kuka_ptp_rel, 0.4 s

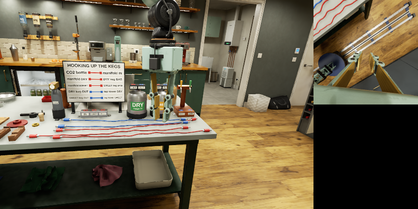R joints -4 39 112 -6 28 -39, 753 33 242, 3 -5 -100, 75 -65 5, 29. Torso joints 225. Camera 614 -580 497, 18 93 -33, 98 -18 5

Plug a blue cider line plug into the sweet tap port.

PTP_REL {A1 -4.32, A2 1.99, A3 -3.52, A4 -1.59, A5 0.93, A6 -10.45}
